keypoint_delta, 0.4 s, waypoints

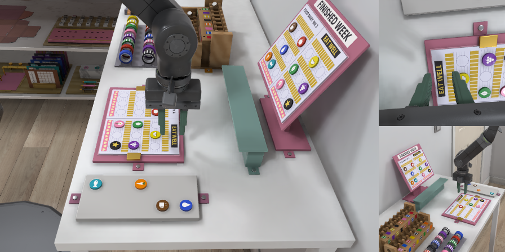R -14 510 573, 0 100 1, -100 0 -4, 32. Camera 564, 3 66 75, 100 -5 0

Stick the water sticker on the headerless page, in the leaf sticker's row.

R523506372502501499502501499
